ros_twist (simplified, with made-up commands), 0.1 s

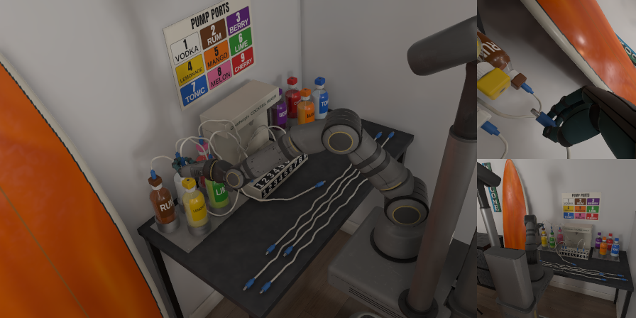R 663 219 312, 91 -40 -11, 41 91 7, 8, tips 12 29 104, 20 50 106, 5 49 104. Base. Camera -172 797 1072, 56 -55 -62, -75 -65 -11

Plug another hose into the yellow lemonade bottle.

twist: {linear: {x: 0.000, y: 0.000, z: 0.000}, angular: {x: 0.01, y: 0.04, z: 0.02}}
gripper: {position: 0.000}
thumb: {thumb_x: 0.000, thumb_y: 0.000, thumb_z: 0.000}
index: {index_x: 0.000, index_y: 0.000, index_z: 0.000}
middle: {middle_x: 0.000, middle_y: 0.000, middle_z: 0.000}
cmd_vel: {linear: {x: 0.000, y: 0.000}, angular: {z: 0.00}}
